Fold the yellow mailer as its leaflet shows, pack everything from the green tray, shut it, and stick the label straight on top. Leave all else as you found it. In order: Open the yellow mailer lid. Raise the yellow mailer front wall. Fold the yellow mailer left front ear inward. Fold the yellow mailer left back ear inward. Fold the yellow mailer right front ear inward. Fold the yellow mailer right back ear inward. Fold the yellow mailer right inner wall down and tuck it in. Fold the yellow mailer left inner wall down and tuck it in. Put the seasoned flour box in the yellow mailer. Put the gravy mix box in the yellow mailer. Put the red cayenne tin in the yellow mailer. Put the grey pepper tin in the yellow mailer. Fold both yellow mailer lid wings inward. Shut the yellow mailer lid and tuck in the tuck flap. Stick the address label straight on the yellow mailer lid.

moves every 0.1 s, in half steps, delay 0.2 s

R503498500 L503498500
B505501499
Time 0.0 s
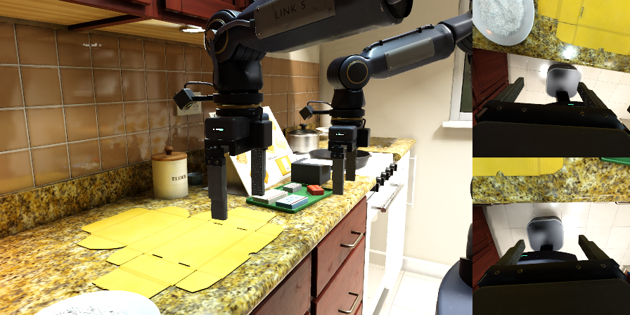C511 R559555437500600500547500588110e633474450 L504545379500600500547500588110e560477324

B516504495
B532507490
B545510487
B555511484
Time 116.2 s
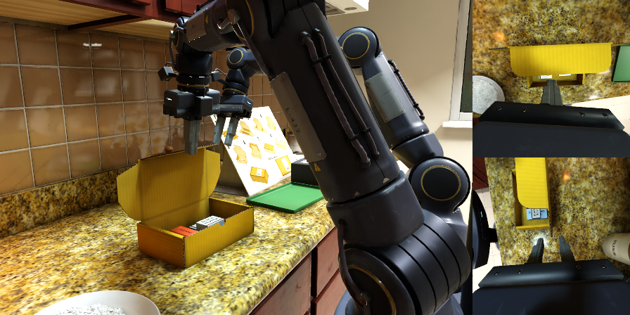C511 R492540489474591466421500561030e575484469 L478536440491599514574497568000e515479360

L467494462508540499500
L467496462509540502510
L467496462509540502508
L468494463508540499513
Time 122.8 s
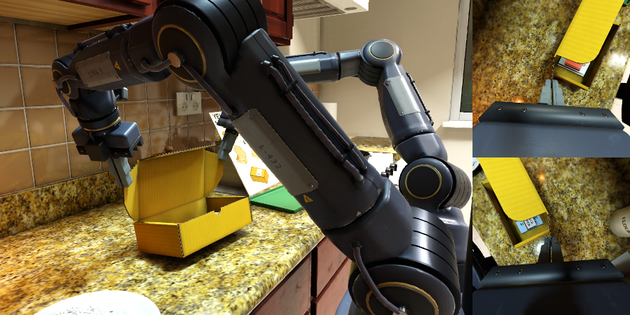C511 R492549482461590482454498589002e592489485 L448549426509590543597502475002e498489347

R504514480495538496500 L523514504495462496500
R504514480497540497500 L522514505498462496500
R501514480497540497500 L522514505498460496500
R501514480498540496500 L522512505498460496500
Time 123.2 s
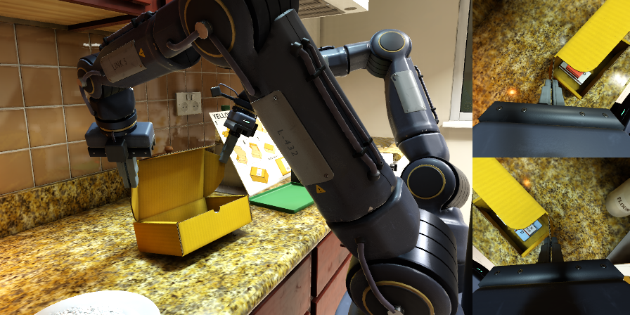C511 R493549479457590493481499598002e595484479 L451549426497590543600502504002e505484344

R500512482497538495500 L520512507497462495500
R500512482495538496500 L518510507497462495500
R498512483497538497500 L518510507498462496500
R498512483497540497500 L518510507498460496500
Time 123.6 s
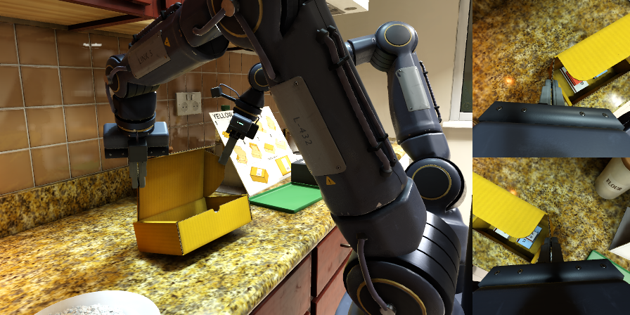C511 R493549476457590505510499600002e595481474 L454549427485590541595502532002e512480344

R497510485497540497500 L516510508498460496500
R496510486497542497500 L515510510498460496500
R496510486497542497500 L514510512498460496500
R495510488497540497500 L512510510498460496500
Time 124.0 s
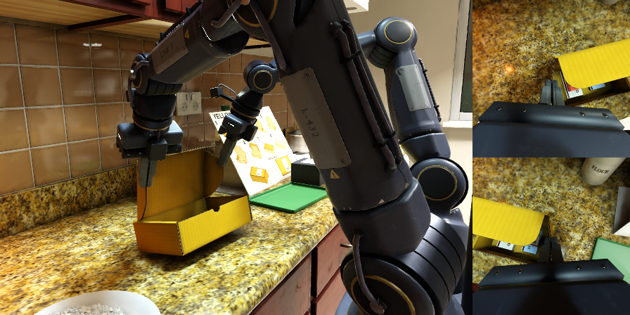C511 R492549473459590517537499593002e592479470 L457549428474590535582501557002e516478345

R497512487500536500500 L512512507502464501500
R507516485507524511500 L517516498509476510500
R518520484515512520500 L520520488517488520500
R524522484521504525500 L523522482521496525500
